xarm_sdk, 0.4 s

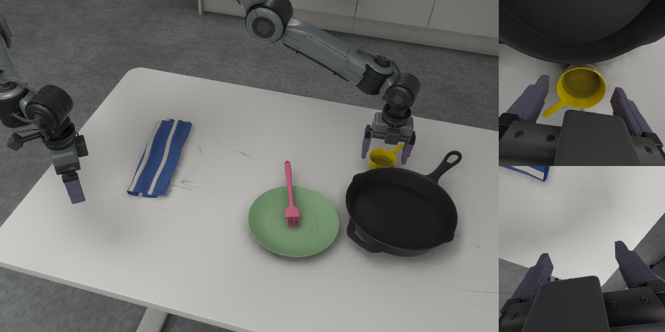R 261 -134 142, 0 0 -100, 100 1 0, 94. L 342 639 52, -1 0 -100, -52 -85 1, 94. Base. Camera 1113 -48 952, -66 26 -70, 35 94 2
right.set_servo_cartesian([260.8, -134.0, 141.5, -179.9, 0.0, 90.6])
right.set_gripper_position(850)
left.set_servo_cartesian([342.3, 639.4, 52.1, 179.7, 0.1, -31.3])
left.set_gripper_position(846)
base.move(0.0, 0.0, 0.0)

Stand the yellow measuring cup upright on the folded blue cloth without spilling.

right.set_servo_cartesian([260.8, -134.1, 141.5, -179.9, 0.0, 90.6])
left.set_servo_cartesian([342.1, 639.5, 30.6, 179.8, 0.1, -31.3])
base.move(-0.1, -0.1, 0.0)
